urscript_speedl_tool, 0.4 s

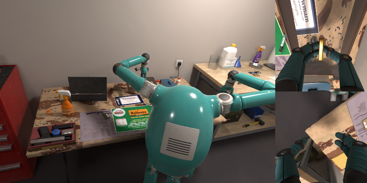R 741 752 1114, 0 100 0, -97 0 24, 76, tips 0 -47 146, 12 46 147, -12 46 147. L 117 794 1422, -1 100 2, -17 -2 98, 2, tips 0 10 144, 12 -8 145, -12 -8 145. Base. Camera 943, 5 54 84, 100 -9 0

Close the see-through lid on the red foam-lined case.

speedl(in_tool([0.000, 0.000, 0.000, 0.00, 0.00, 0.00]), a=5) # right
rq_move(102) # right
set_thumb([0.000, 0.000, 0.000]) # right
set_index([0.000, 0.000, 0.000]) # right
set_middle([0.000, 0.000, 0.000]) # right
speedl(in_tool([0.005, -0.229, -0.019, 0.00, -0.01, 0.22]), a=5) # left
rq_move(255) # left
set_thumb([0.000, 0.000, 0.000]) # left
set_index([0.000, 0.000, 0.000]) # left
set_middle([0.000, 0.000, 0.000]) # left
set_base([0.000, 0.000, 0.000])
